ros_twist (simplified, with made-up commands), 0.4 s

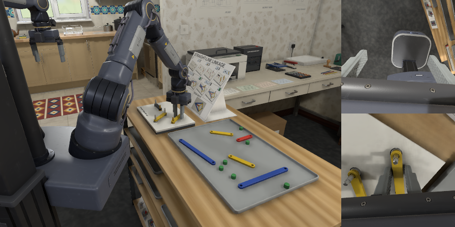R 479 -366 40, 0 0 -100, -38 -92 0, 23. L 402 192 326, 0 0 -100, 0 -100 0, 110. Base. Camera -544 -484 536, 89 14 -42, 14 -99 -2

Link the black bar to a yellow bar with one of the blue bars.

right_twist: {linear: {x: 0.002, y: -0.001, z: 0.027}, angular: {x: 0.00, y: 0.00, z: 0.00}}
right_gripper: {position: 0.023}
left_twist: {linear: {x: 0.000, y: 0.000, z: 0.000}, angular: {x: 0.00, y: 0.00, z: 0.00}}
left_gripper: {position: 0.110}
cmd_vel: {linear: {x: 0.000, y: 0.000}, angular: {z: 0.000}}
